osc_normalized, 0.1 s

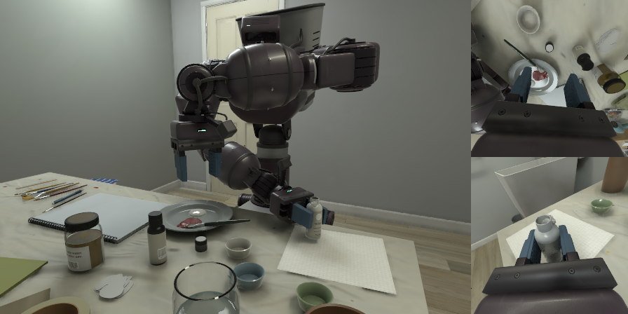R 583 362 59, 45 89 -10, 89 -45 0, 33. L 743 167 173, 1 0 -100, 87 -50 1, 58. Camera 1169 529 318, -83 -53 -20, -54 84 -1

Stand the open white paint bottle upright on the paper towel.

[-0.001, -0.002, -0.020, 0.000, 0.000, 0.000, 0.47, 0.000, 0.000, 0.000, 0.000, 0.000, 0.000, -0.24]
